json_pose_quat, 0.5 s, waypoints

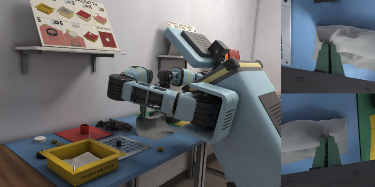R 508 -103 110, 0 0 -100, -1 -100 0, 2. L 508 78 112, 0 0 -100, 0 -100 0, 2. Base. Camera -293 997 410, 66 -74 -15, -74 -67 4
{"right": {"position": [0.508, -0.103, 0.110], "rotation": [0.002, 1.000, -0.004, 0.001], "gripper": 0.002}, "left": {"position": [0.508, 0.078, 0.112], "rotation": [0.002, 1.000, 0.002, 0.001], "gripper": 0.002}, "base": [0.000, 0.000, 0.000]}

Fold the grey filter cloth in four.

{"right": {"position": [0.505, -0.104, 0.108], "rotation": [0.002, 1.000, -0.003, 0.001], "gripper": 0.000}, "left": {"position": [0.505, 0.077, 0.110], "rotation": [0.002, 1.000, 0.003, 0.001], "gripper": 0.000}}
